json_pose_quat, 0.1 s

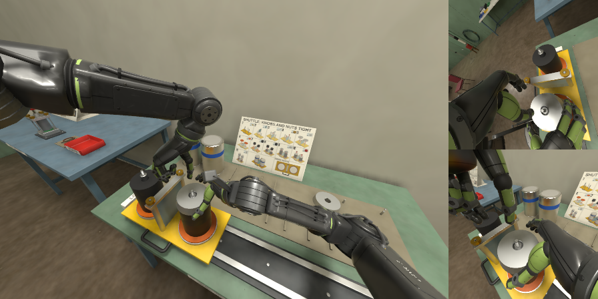R 427 91 221, -1 69 -72, 100 5 3, 96, tips 16 -24 116, 21 118 117, 4 119 118, -13 119 114, -29 116 94. L 425 135 313, -7 -7 -99, 4 -100 7, 50, tips 16 -14 125, 23 -79 126, 7 -80 125, -10 -40 66, -21 -39 60. Base. Head 0 34. Camera 112 0 622, 82 0 -57, 0 -100 0
{"right": {"position": [0.427, 0.091, 0.221], "rotation": [0.261, -0.633, -0.677, -0.269], "gripper": 0.096, "thumb": [0.016, -0.024, 0.116], "index": [0.021, 0.118, 0.117], "middle": [0.004, 0.119, 0.118], "ring": [-0.013, 0.119, 0.114], "little": [-0.029, 0.116, 0.094]}, "left": {"position": [0.425, 0.135, 0.313], "rotation": [0.037, 0.999, 0.017, -0.036], "gripper": 0.050, "thumb": [0.016, -0.014, 0.125], "index": [0.023, -0.079, 0.126], "middle": [0.007, -0.080, 0.125], "ring": [-0.010, -0.040, 0.066], "little": [-0.021, -0.039, 0.060]}, "base": [0.000, 0.000, 0.000], "head": [0.001, 0.600]}

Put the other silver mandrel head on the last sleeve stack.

{"right": {"position": [0.426, 0.092, 0.249], "rotation": [0.261, -0.632, -0.677, -0.270], "thumb": [0.016, -0.023, 0.116], "middle": [0.004, 0.119, 0.117], "ring": [-0.012, 0.119, 0.114], "little": [-0.028, 0.116, 0.093]}, "left": {"little": [-0.021, -0.039, 0.059]}, "head": [0.003, 0.600]}
